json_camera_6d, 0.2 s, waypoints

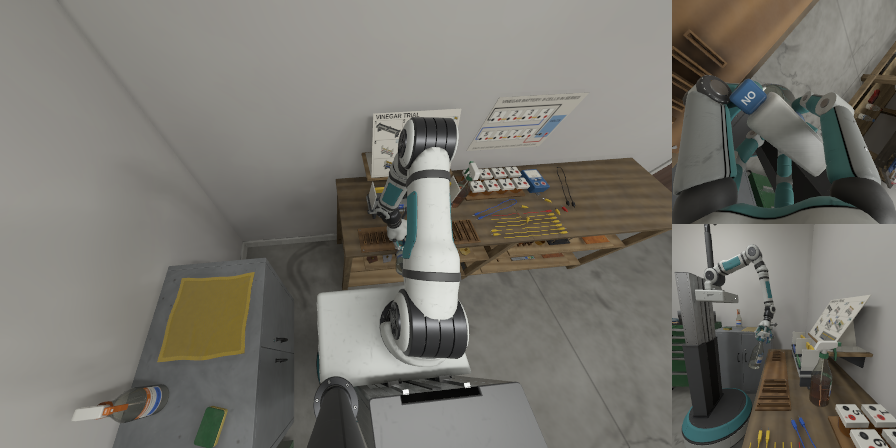R 316 84 1020, 49 58 65, -3 75 -66, 50, tips 0 -52 146, 27 -8 146, 16 23 145, -11 16 146, -18 -5 145. Base. Head -5 58. Camera 1066, 0 -53 -85
{"arm": {"position": [0.316, 0.084, 1.020], "rotation": [0.869, -0.307, -0.388, -0.028, 0.752, -0.658], "gripper": 0.050, "thumb": [0.000, -0.052, 0.146], "index": [0.027, -0.008, 0.146], "middle": [0.016, 0.023, 0.145], "ring": [-0.011, 0.016, 0.146], "little": [-0.018, -0.005, 0.145]}, "base": [0.000, 0.000, 0.000], "head": [-0.088, 1.016]}

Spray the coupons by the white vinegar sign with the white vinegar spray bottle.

{"arm": {"position": [0.316, 0.083, 1.020], "rotation": [0.869, -0.320, -0.377, -0.010, 0.751, -0.661], "gripper": 0.036, "thumb": [0.000, -0.046, 0.145], "index": [0.009, -0.001, 0.137], "middle": [0.016, 0.015, 0.143], "ring": [-0.007, 0.010, 0.142], "little": [-0.012, -0.001, 0.142]}, "base": [0.000, 0.000, 0.000], "head": [-0.087, 1.016]}
